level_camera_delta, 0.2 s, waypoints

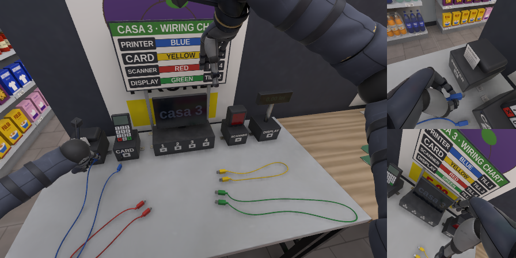R 42 175 445, 0 100 0, -21 0 98, 96, tips 15 -12 123, 21 106 124, 4 106 125, -13 107 122, -28 104 102. L -400 528 450, 20 78 60, 96 -28 4, 0, tips 15 -36 124, 16 -57 125, 7 -45 64, -10 -42 57, -22 -42 52. Base. Head -12 40. Camera 632, 0 64 77, 100 0 0

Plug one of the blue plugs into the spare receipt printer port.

R501499499 L474503482500489466499t500492498i501508498m500500500r500500500l501501501 B500500500
